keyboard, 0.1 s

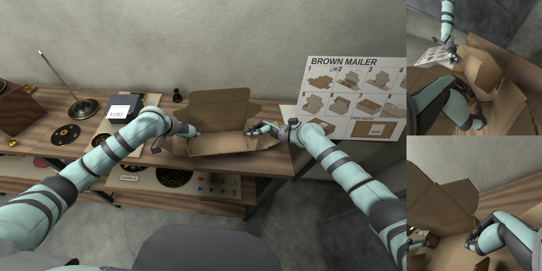R 164 527 406, -96 22 -17, -9 33 94, 0, tips 11 29 104, 16 37 104, 6 37 57. L -58 540 394, -3 91 42, -100 0 -7, 14, tips 14 -21 91, 14 -58 92, 5 -37 62. Base. Head 6 50. Camera 578, -1 80 59, 100 1 0

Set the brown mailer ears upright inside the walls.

L> a2 r3 s3 k3 x1
